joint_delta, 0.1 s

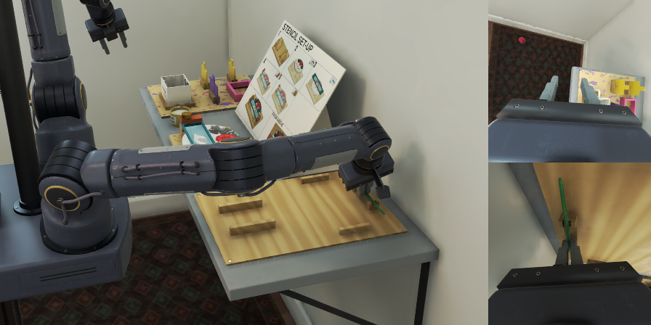R joints 26 69 55 50 137 -64 -86, 696 -178 23, 23 50 -84, -96 1 -26, 5. L joints 79 -10 18 112 -16 27 -136, 248 599 165, 23 49 -84, 96 0 27, 45. Torso joints 447. Base. Camera 42 -1453 838, 25 85 -47, 96 -29 -1

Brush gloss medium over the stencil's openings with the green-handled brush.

R501471507519502489516496 L500500499500501500499500 B500500500
